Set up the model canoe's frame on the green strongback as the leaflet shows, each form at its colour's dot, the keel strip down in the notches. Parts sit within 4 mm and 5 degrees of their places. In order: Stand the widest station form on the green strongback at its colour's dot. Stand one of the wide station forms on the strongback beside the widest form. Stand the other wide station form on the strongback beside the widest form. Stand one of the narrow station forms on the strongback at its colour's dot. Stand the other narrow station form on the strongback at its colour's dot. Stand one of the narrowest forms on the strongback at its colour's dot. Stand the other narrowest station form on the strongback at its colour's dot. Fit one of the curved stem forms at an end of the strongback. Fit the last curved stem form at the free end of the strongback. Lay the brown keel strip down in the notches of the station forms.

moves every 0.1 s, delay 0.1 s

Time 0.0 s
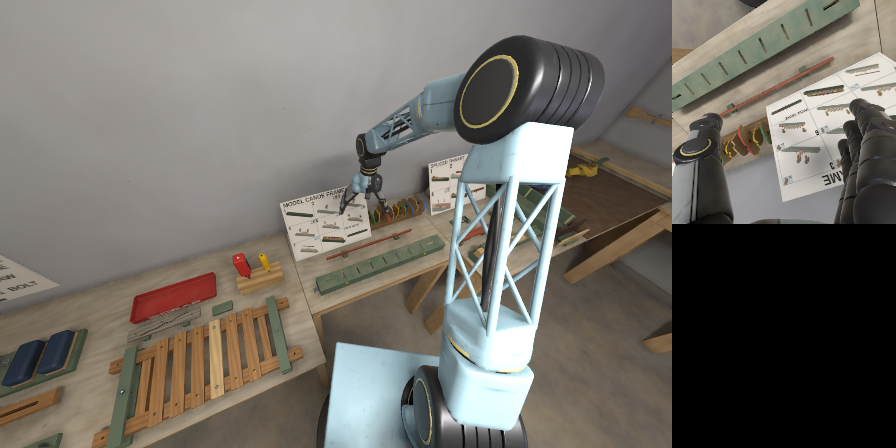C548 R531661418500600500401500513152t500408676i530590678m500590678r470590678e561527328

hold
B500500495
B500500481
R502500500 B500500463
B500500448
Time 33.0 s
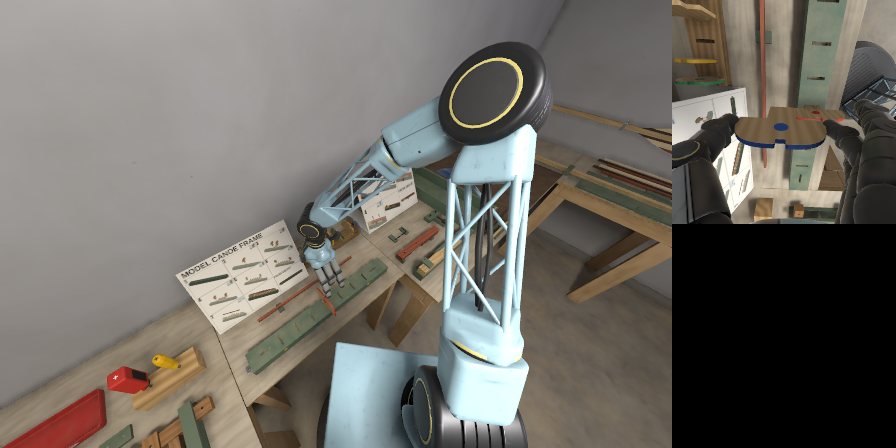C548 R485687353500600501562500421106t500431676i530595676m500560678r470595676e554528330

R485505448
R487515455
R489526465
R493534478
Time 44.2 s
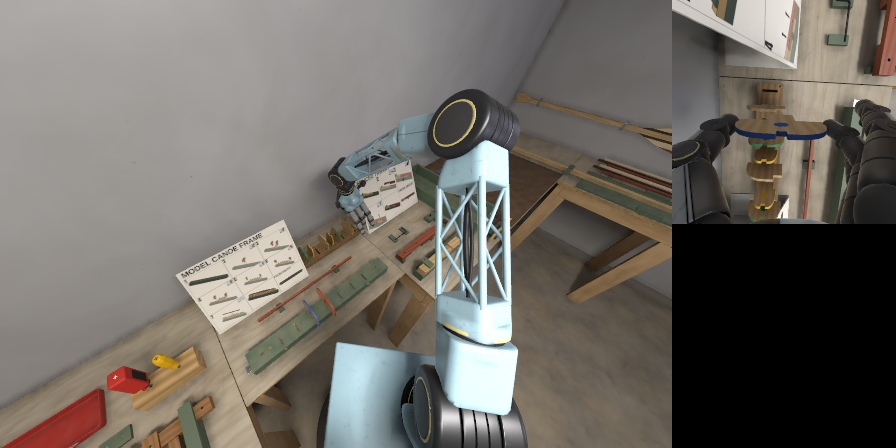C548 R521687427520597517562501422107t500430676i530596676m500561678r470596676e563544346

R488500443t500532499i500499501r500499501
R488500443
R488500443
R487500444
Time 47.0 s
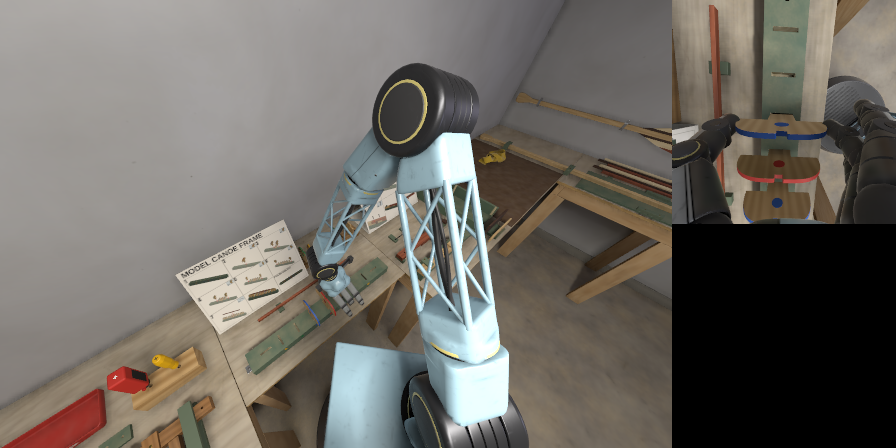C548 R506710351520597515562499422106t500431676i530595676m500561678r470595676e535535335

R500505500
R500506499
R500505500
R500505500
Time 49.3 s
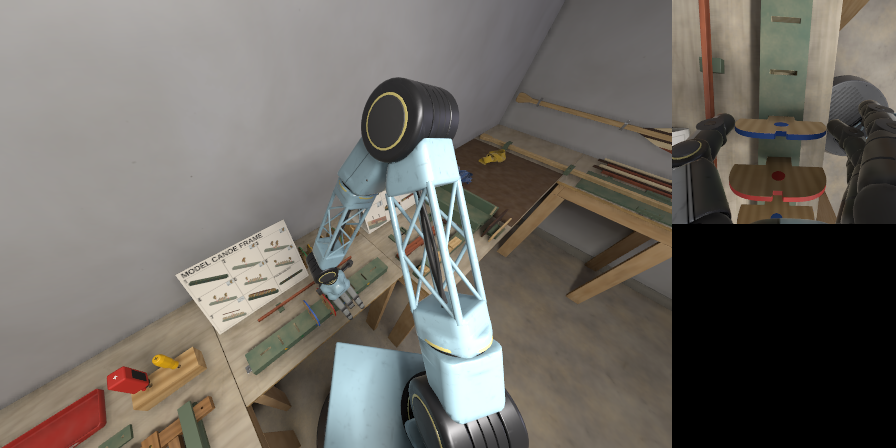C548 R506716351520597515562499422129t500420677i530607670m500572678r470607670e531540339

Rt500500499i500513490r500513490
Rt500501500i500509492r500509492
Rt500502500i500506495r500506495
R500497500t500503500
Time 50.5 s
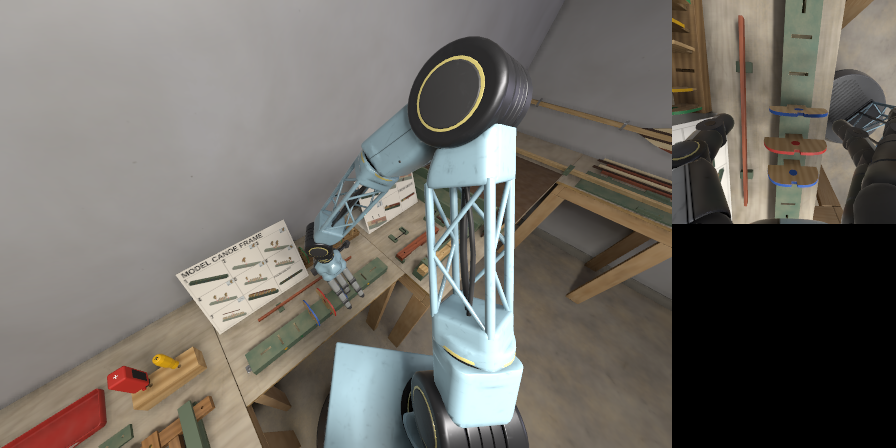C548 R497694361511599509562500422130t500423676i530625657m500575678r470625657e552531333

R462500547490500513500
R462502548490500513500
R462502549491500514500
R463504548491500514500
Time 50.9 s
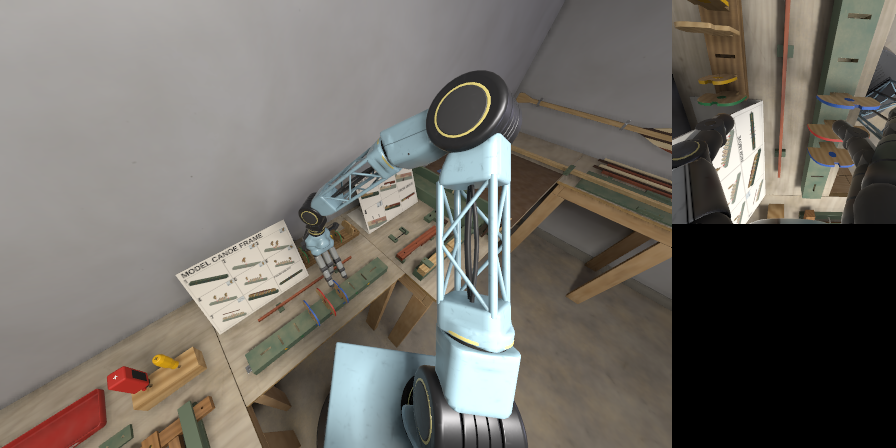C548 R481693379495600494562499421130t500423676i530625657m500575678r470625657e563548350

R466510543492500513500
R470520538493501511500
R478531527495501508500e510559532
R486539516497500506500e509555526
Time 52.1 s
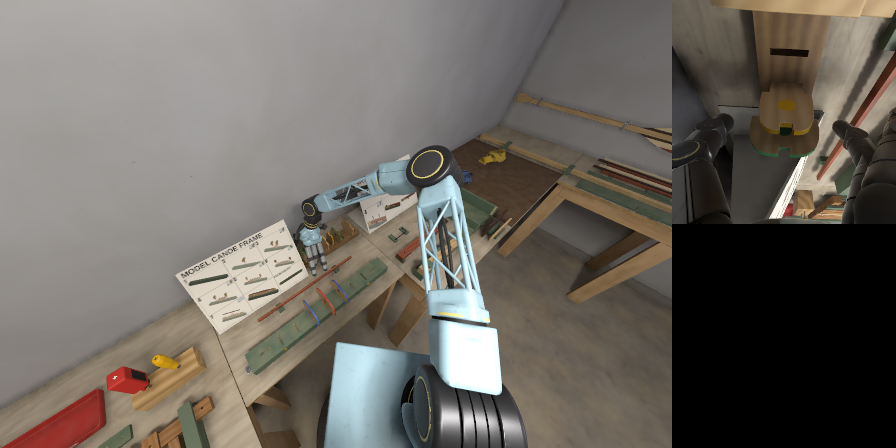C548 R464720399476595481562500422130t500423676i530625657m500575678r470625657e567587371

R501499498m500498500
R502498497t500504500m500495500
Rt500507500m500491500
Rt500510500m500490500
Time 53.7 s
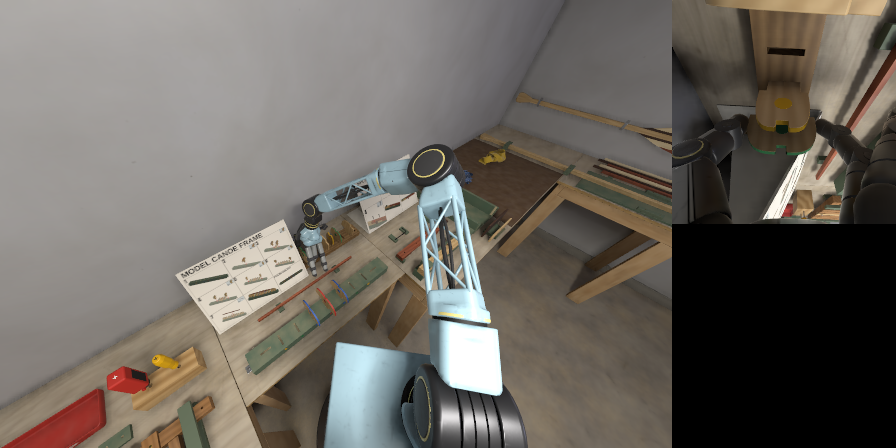C548 R465719398476595481562500421082t500443676i530622659m500548678r470622659e568587371

Rt500531496i500491507m500456488r500491507
Rt500530496i500494505m500458489r500494505
Rt500528496i500497502m500459489r500497502
Rt500527497m500460490
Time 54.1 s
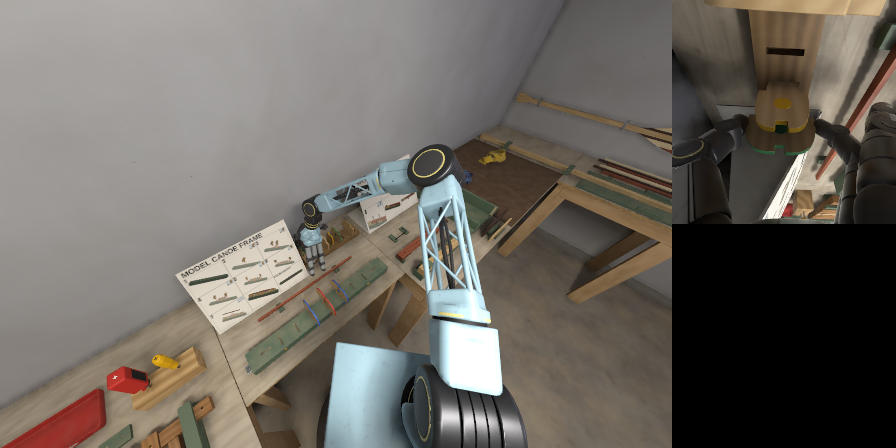C548 R465719398476595481562500421080t500444676i530610669m500547678r470610669e568587371

Rt500526497i500498501m500461490r500498501
Rt500525497i500497502m500462491r500497502
R500498500i500496502m500463491r500496502
R500491500
R500481500
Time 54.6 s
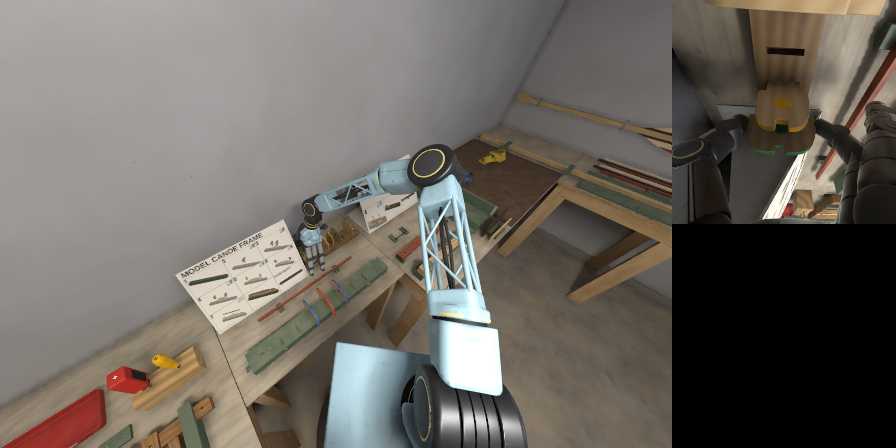C548 R465718398476595481562500421081t500444676i530604672m500547678r470604672e568586371

R500472500t500524497i500496502r500496502
R500466500
R500457500i500495502r500495502
R502450497499500500500
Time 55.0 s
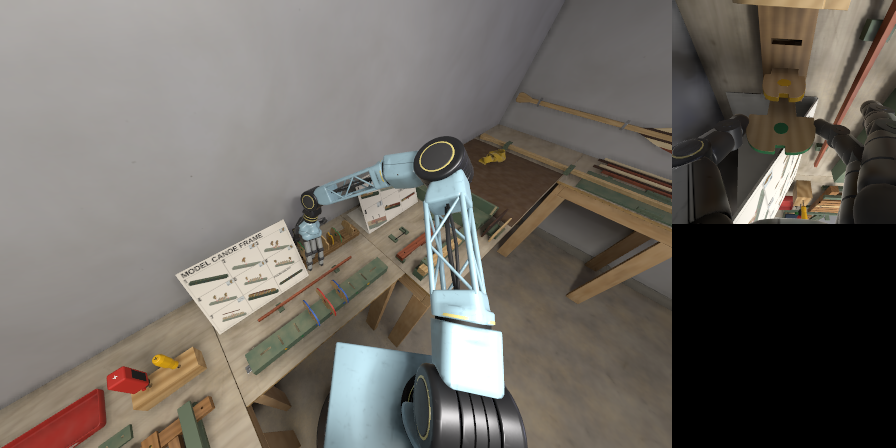C548 R465707398476595482562501421081t500444676i530601674m500547678r470601674e569580368

R508448490i500496502r500496502
R515455481i500496502r500496502
R523471469500500500500
R525487457m500464491
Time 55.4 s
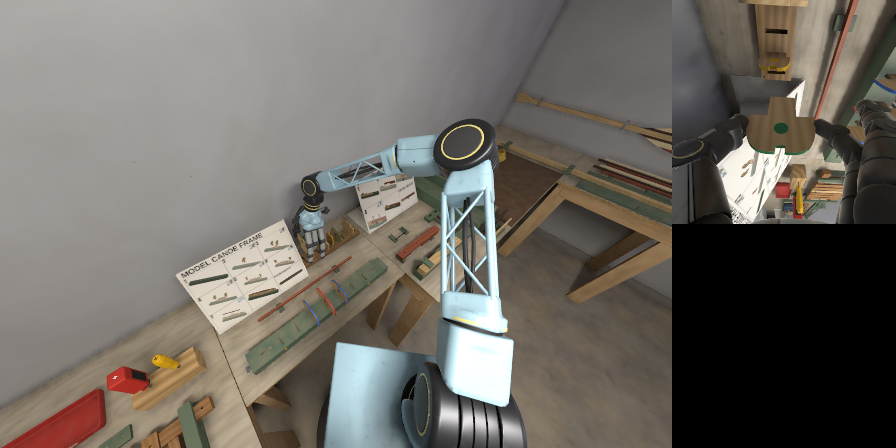C548 R470687391476595482562501421081t500444676i530596676m500547678r470596676e577564359

R518497448
R508499445
R498500443t500528496m500458489
R493501443t500529496m500456488
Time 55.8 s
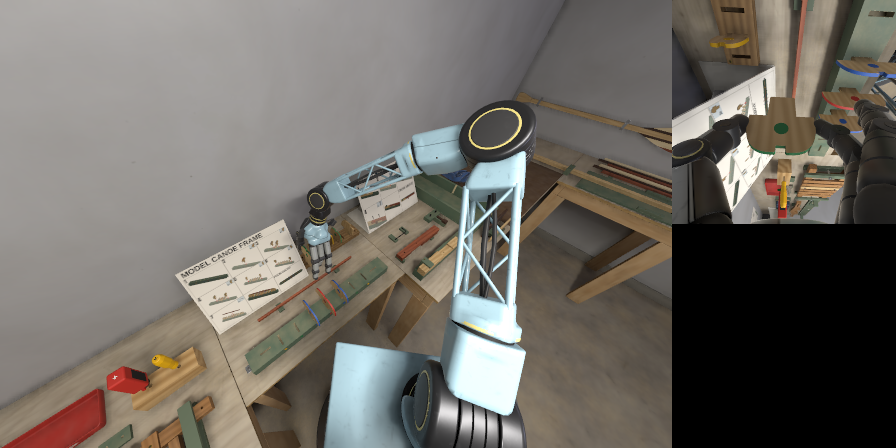C548 R475686369476595482561501421081t500444676i530595676m500547678r470595676e581553351

R490501443t500530496
R489500444
R489500444
R489500444
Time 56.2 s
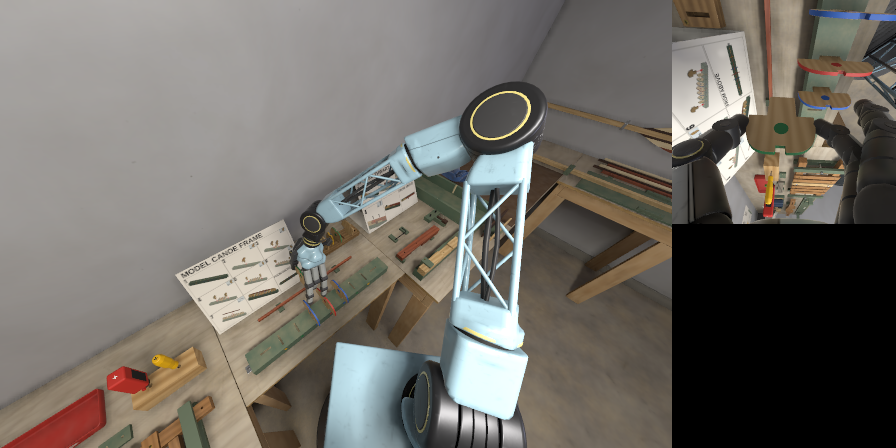C548 R471686346476595482561501421080t500444676i530595676m500547678r470595676e573544345

R489503444
R490506447
R492516455
R494526465e456495496
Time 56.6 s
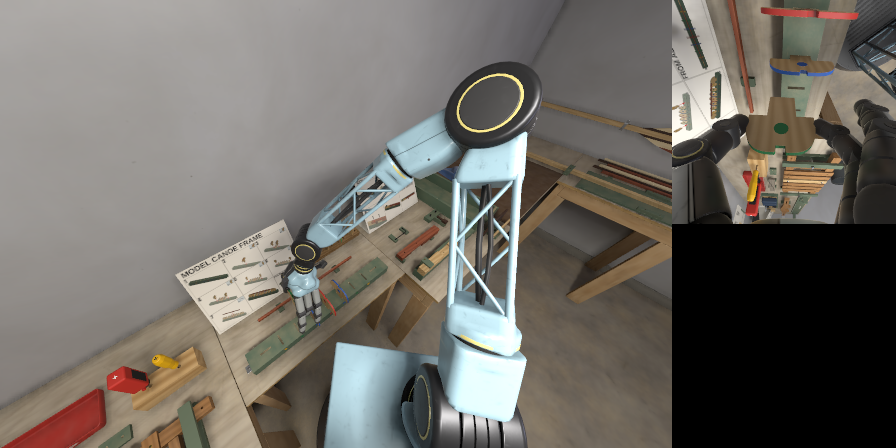C548 R467690325476595482561501421080t500444676i530595676m500547678r470595676e560537340

R496534478e455503502
R498536489e459509507
R500532496e467512509
R501525500e474509505
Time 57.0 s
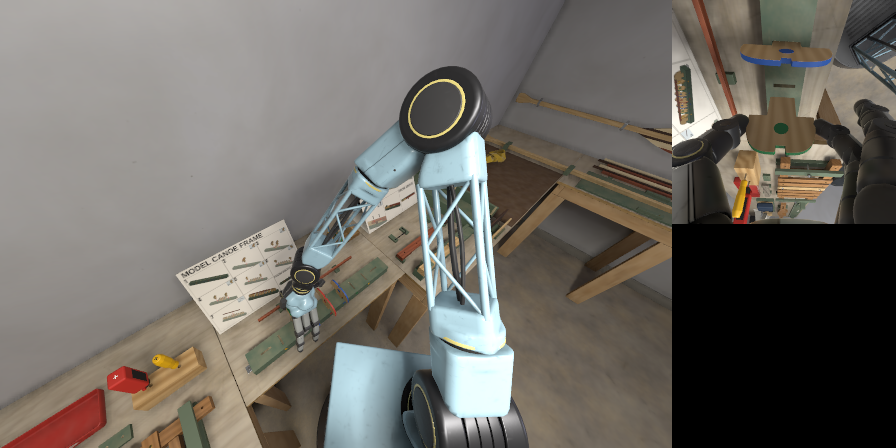C548 R466704319476595481562500421080t500444676i530595676m500547678r470595676e543540342

R500514500e485505502
Re493501499
R501499500501500500500
hold
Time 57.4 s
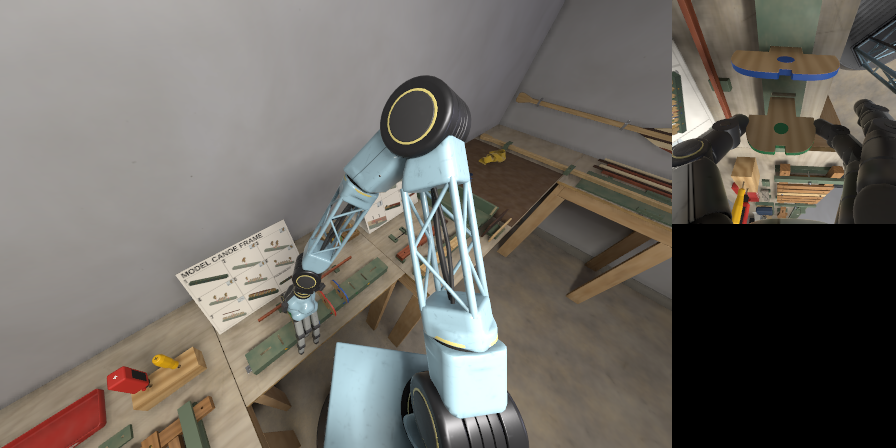C548 R466708319476595482562501421080t500444676i530595676m500547678r470595676e539541342

hold
hold
R501502500501500499500
R502504499
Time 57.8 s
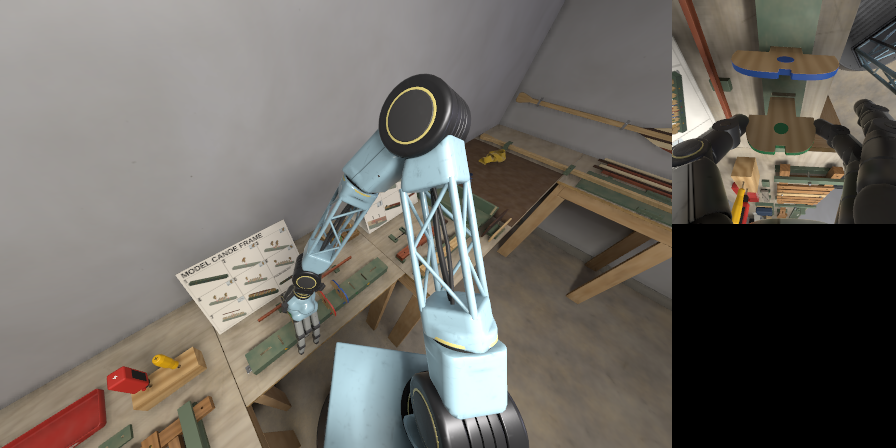C548 R466708319476595482562501421080t500444676i530595676m500547678r470595676e538541341

R501505499501500499500
R502505500
R501505500
R500505499
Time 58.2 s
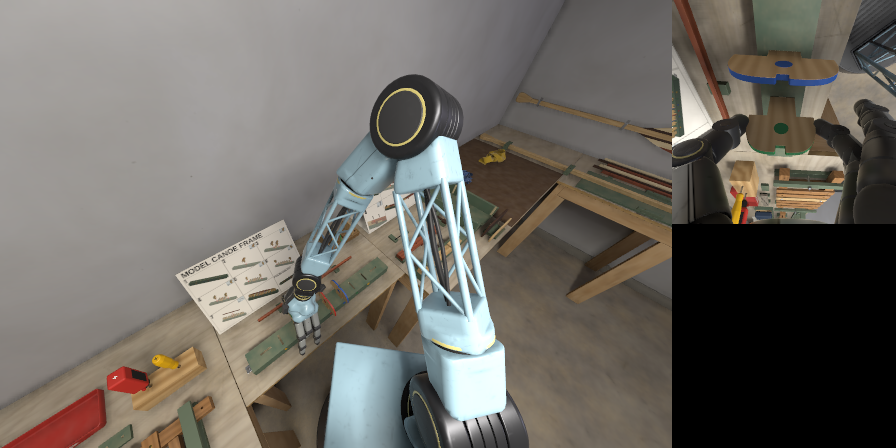C548 R466710319477596483562501421080t500444676i530595676m500547678r470595676e534541341

R500506500
R501500500
R501499500
hold
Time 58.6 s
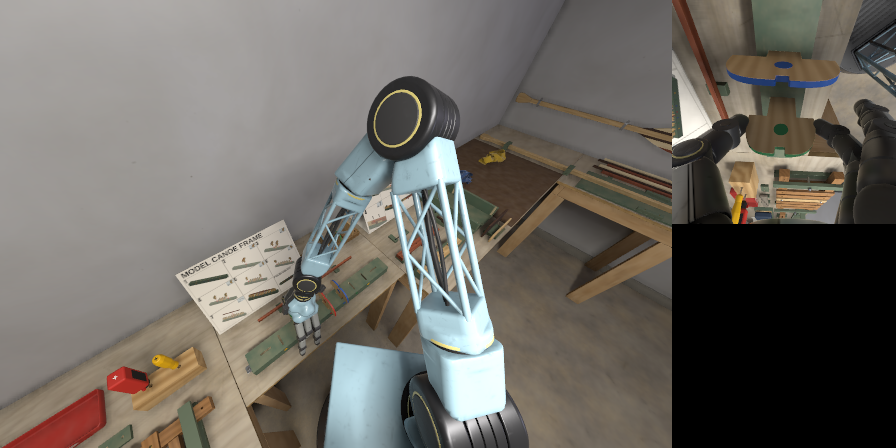C548 R466710319477596483562501421080t500443676i530595676m500547678r470595676e534541340

hold
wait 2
R500499500
hold
R500498500
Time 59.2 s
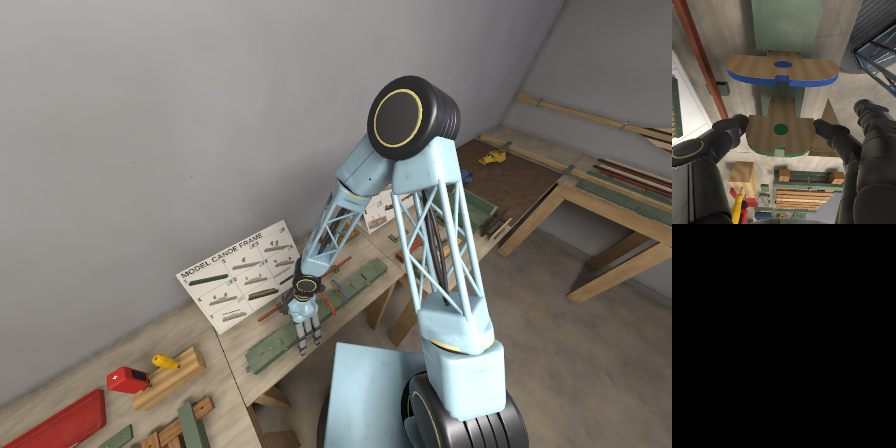C548 R466710319477596483562501421081t500443676i530595676m500547678r470595676e534541341

hold
R499499500
R499501500
R499503500
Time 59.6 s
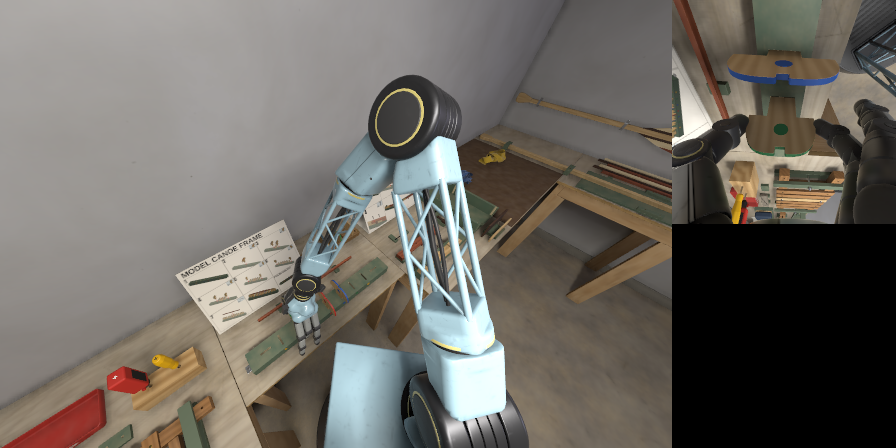C548 R466710319477596483562501421081t500443676i530595676m500547678r470595676e534541341

R500503499
R500503499
R500503500
R500503500
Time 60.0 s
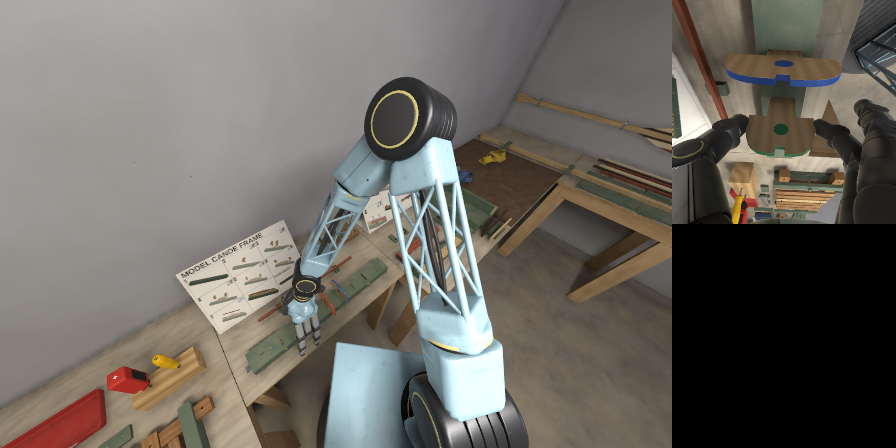C548 R466711318477596483562501421081t500443676i530595676m500547678r470595676e533541341

R501504500
R501504500
R500505500
R500505500
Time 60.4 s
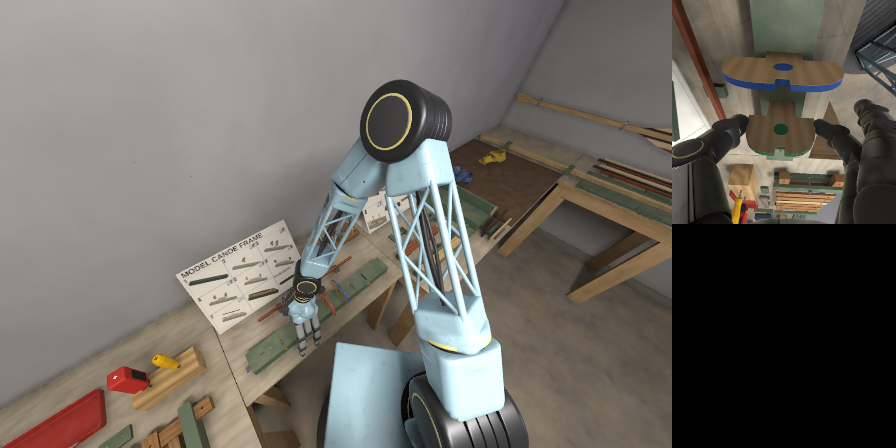C548 R466713319477596483562501421081t500443676i530595676m500547678r470595676e531542341

R500505500
R501505500
R501506500
R500505500
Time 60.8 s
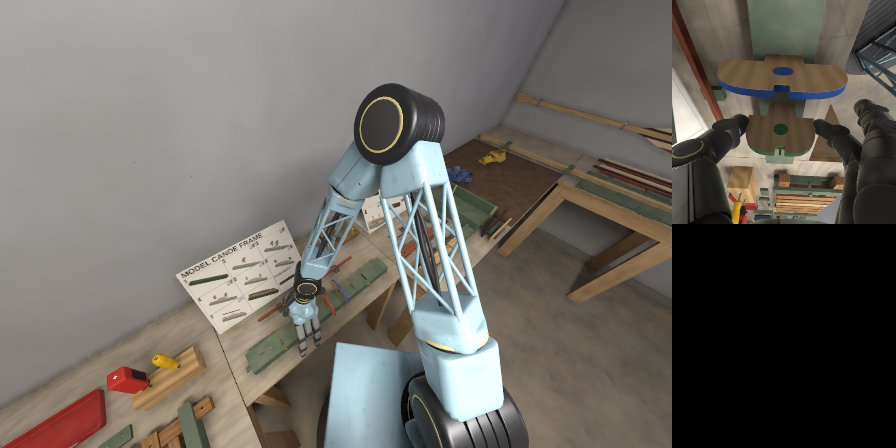C548 R466715319477596483562501421081t500443676i530595676m500547678r470595676e529543341

R500503500
hold
R500500500
hold
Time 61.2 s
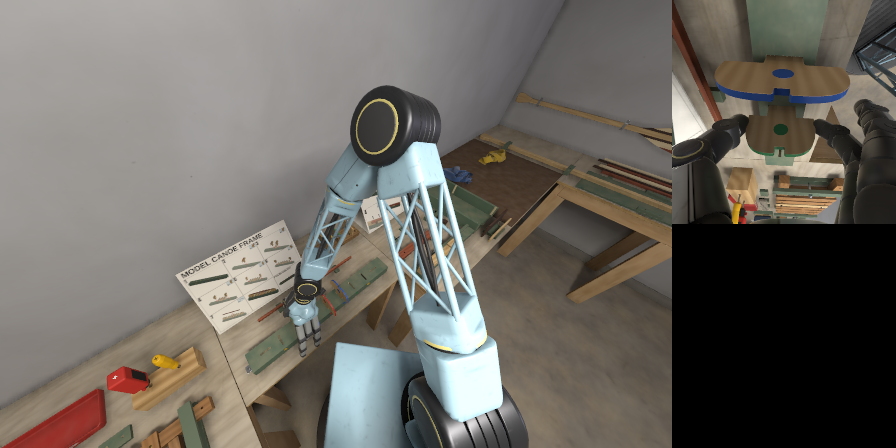C548 R466716319477596483562501421081t500443676i530595676m500547678r470595676e527544341

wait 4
Rt500517499m500475496
R501500500t500502500m500497500
Rt500499500m500501500
hold
Rt500499500
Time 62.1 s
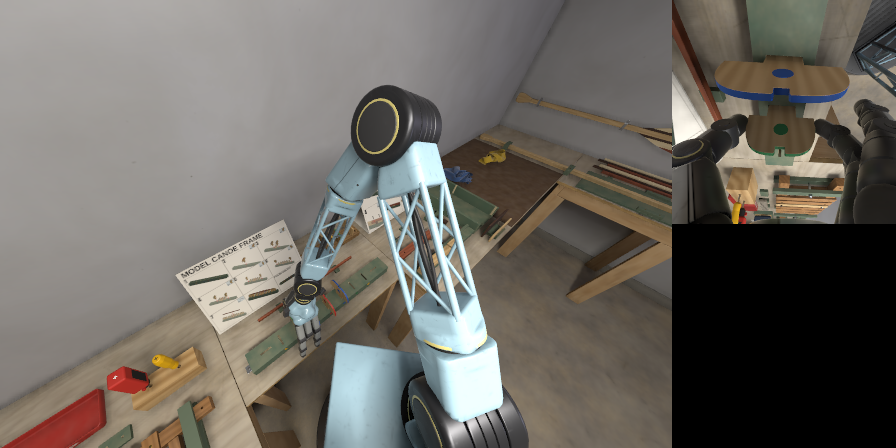C548 R466716319477596483562501421085t500441676i530595676m500549678r470595676e527544341

Rm500501500
Rt500496501m500504500
Rt500490500i500514492m500509500r500514492
Rt500487500i500519489m500511500r500519489
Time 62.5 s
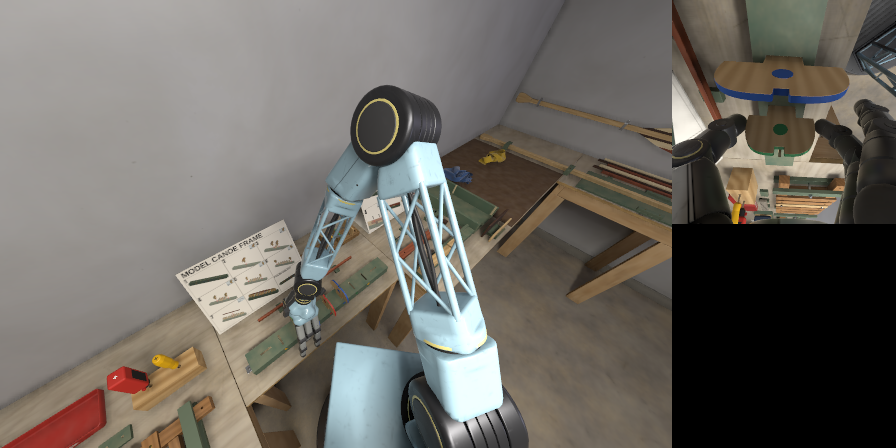C548 R466716319477596483562501421090t500439676i530595676m500552678r470595676e527544341

Rt500491499i500520488m500510500r500520488
Ri500517488r500517488
Rt500499500i500511491m500502500r500511491
Rt500501500i500507494r500507494
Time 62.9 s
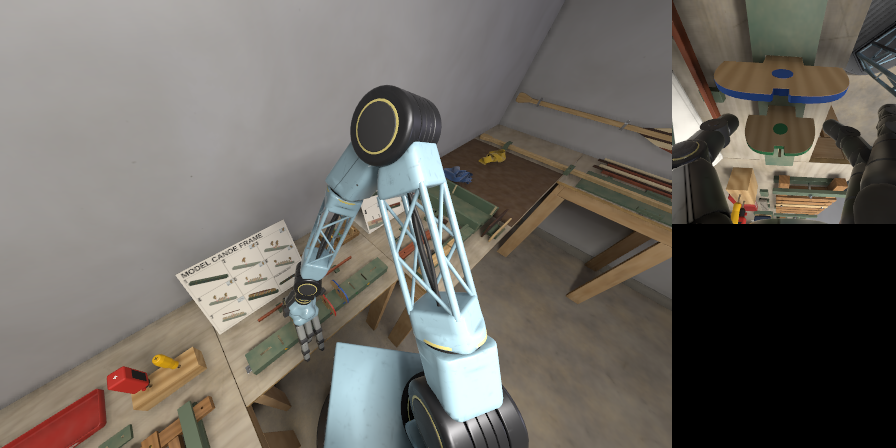C548 R466716319477596483562501421111t500428676i530620661m500562678r470620661e527544341

R500499500t500503500i500504497r500504497
R500494500
R500484500t500503500i500501499r500501499
R501472501t500503500
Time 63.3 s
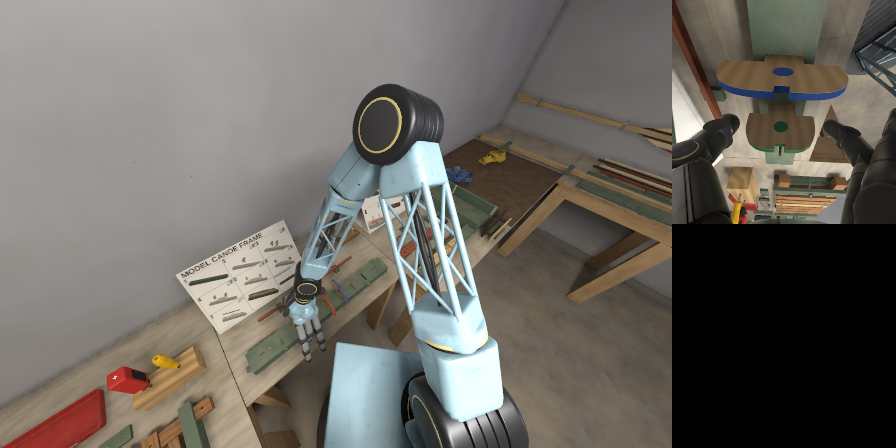C548 R466713318477596483561501421109t500430676i530624657m500562678r470624657e531542341

R502463504t500503500e541484494
R503460509500500499500t500503500
R506464521500500498500t500503500
R511471535501500498500
